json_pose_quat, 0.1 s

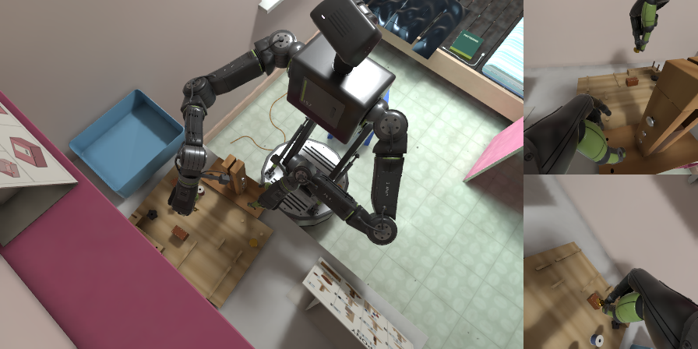R 623 -95 224, 1 -10 -100, 93 37 -3, 0, tips 15 38 125, 17 52 126, 6 44 67, -10 41 61, -21 41 55. L 426 8 126, 12 -56 -82, -98 -22 1, 43, tips 15 -7 124, 16 -87 125, 6 -44 74, -10 -40 66, -21 -39 59. Base. Camera 681 259 1261, -27 -24 -93, -67 74 1
{"right": {"position": [0.623, -0.095, 0.224], "rotation": [0.030, 0.559, 0.828, -0.038], "gripper": 0.000, "thumb": [0.015, 0.038, 0.125], "index": [0.017, 0.052, 0.126], "middle": [0.006, 0.044, 0.067], "ring": [-0.010, 0.041, 0.061], "little": [-0.021, 0.041, 0.055]}, "left": {"position": [0.426, 0.008, 0.126], "rotation": [0.191, 0.745, -0.595, 0.232], "gripper": 0.043, "thumb": [0.015, -0.007, 0.124], "index": [0.016, -0.087, 0.125], "middle": [0.006, -0.044, 0.074], "ring": [-0.010, -0.040, 0.066], "little": [-0.021, -0.039, 0.059]}, "base": [0.000, 0.000, 0.000]}

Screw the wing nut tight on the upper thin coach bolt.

{"right": {"position": [0.605, -0.104, 0.246], "rotation": [-0.035, 0.599, 0.799, -0.042], "thumb": [0.017, 0.048, 0.122], "index": [0.017, 0.047, 0.124], "ring": [-0.010, 0.041, 0.060], "little": [-0.021, 0.041, 0.054]}, "left": {"position": [0.420, -0.030, 0.100], "rotation": [0.196, 0.728, -0.615, 0.230], "index": [0.015, -0.087, 0.126], "middle": [0.006, -0.044, 0.073]}}
